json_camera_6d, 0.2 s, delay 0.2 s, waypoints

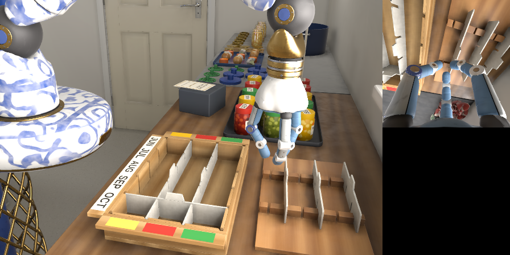R 156 47 704, -1 92 39, 88 19 -43, 18, tips 0 -17 147, 15 9 147, -15 9 147. Base. Camera 427, 0 -92 -39
{"arm": {"position": [0.156, 0.047, 0.704], "rotation": [0.469, -0.335, 0.817, 0.883, 0.191, -0.428], "gripper": 0.018, "thumb": [0.000, -0.017, 0.147], "index": [0.015, 0.009, 0.147], "middle": [-0.015, 0.009, 0.147]}, "base": [0.000, 0.000, 0.000]}

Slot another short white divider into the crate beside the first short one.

{"arm": {"position": [0.188, 0.053, 0.718], "rotation": [0.257, -0.372, 0.892, 0.966, 0.096, -0.238], "gripper": 0.019, "thumb": [0.000, -0.017, 0.147], "index": [0.015, 0.009, 0.146], "middle": [-0.015, 0.009, 0.147]}, "base": [0.001, 0.000, 0.000]}
